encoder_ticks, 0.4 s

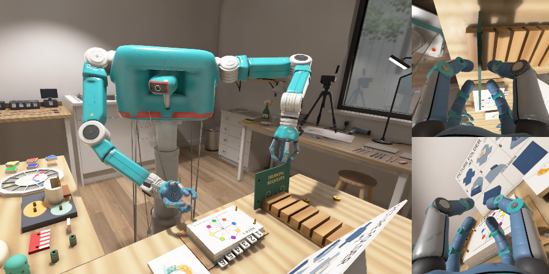R joints 33 6 -77 57 -97 -52 -31, 498 49 99, 84 51 20, 10 21 -97, 27, tips 0 -20 123, 20 0 123, 0 20 123, -20 0 123. L joints 48 92 -71 119 82 -54 -70, 371 418 168, 15 -10 -98, 36 93 -4, 30, tips 0 22 123, 21 0 123, 0 -22 123, -21 0 123. Torso joints 559. Base. Camera 1086 -28 477, -94 20 -29, 19 98 5
2429,2121,1167,2692,939,1455,1694,27,0,-20,123,20,0,123,0,20,123,-20,0,123,2593,3099,1237,3399,2980,1438,1250,30,0,22,123,21,0,123,0,-22,123,-21,0,123,559,0,0,2048

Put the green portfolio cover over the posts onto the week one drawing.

2463,2103,1119,2588,773,1303,1430,30,0,-21,123,21,0,123,0,22,123,-21,0,123,2593,3096,1237,3396,2981,1437,1249,30,0,22,123,21,0,123,0,-22,123,-21,0,123,559,0,0,2048
